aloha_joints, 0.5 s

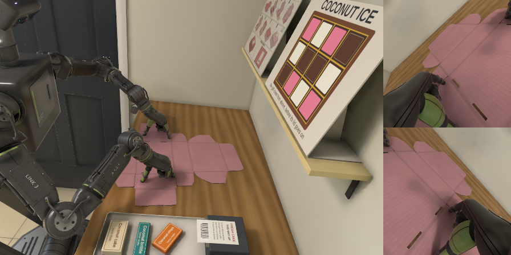R joints 37 26 -46 110 23 -85 40, 488 -86 13, 1 1 -100, 98 21 1, 74, tips 15 -15 122, 15 104 124, 7 44 75, -10 40 66, -22 39 60. L joints 63 57 -80 113 42 -58 53, 487 210 13, 1 0 -100, -98 21 -1, 75, tips 15 16 122, 15 -105 124, 6 -43 75, -10 -40 66, -21 -39 60. Torso joints 409. Base. Camera 446 -849 706, 16 84 -51, 99 -13 10
[1.091, 1.000, -1.389, 1.972, 0.739, -1.014, 0.925, 0.78, 0.015, 0.016, 0.122, 0.015, -0.105, 0.124, 0.006, -0.043, 0.075, -0.010, -0.040, 0.066, -0.021, -0.039, 0.060, 0.641, 0.452, -0.809, 1.925, 0.395, -1.483, 0.698, 0.77, 0.015, -0.015, 0.122, 0.015, 0.104, 0.124, 0.007, 0.044, 0.075, -0.010, 0.040, 0.066, -0.022, 0.039, 0.060, 0.409, 0.000, 0.000, 0.000]

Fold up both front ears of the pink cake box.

[1.097, 0.972, -1.388, 1.922, 0.753, -1.004, 0.900, 0.62, 0.016, 0.008, 0.125, 0.017, -0.100, 0.125, 0.006, -0.043, 0.074, -0.009, -0.041, 0.066, -0.021, -0.039, 0.059, 0.656, 0.438, -0.808, 1.868, 0.402, -1.458, 0.678, 0.60, 0.015, -0.008, 0.124, 0.015, 0.107, 0.123, 0.006, 0.044, 0.075, -0.010, 0.040, 0.067, -0.021, 0.039, 0.059, 0.408, 0.000, 0.000, 0.000]
